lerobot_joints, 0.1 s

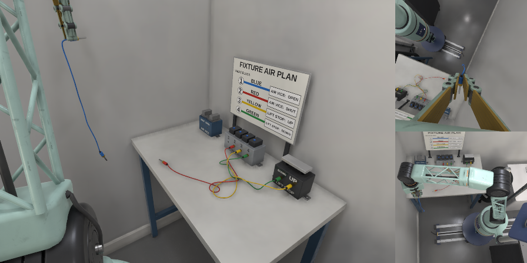R joints 13 15 85 0 80 61, 690 -161 1424, 0 -1 -100, 96 26 0, 13. Torso joints 155. Camera -235 -86 1485, 74 -47 -48, -54 -84 0
{"j1.pos": 13.4, "j2.pos": 14.6, "j3.pos": 85.4, "j4.pos": -0.5, "j5.pos": 79.8, "j6.pos": 61.4, "grip.pos": 7, "t1.pos": 155.1}

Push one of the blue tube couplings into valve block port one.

{"j1.pos": 13.9, "j2.pos": 14.6, "j3.pos": 85.4, "j4.pos": 0.0, "j5.pos": 79.7, "j6.pos": 61.4, "grip.pos": 4, "t1.pos": 155.1}
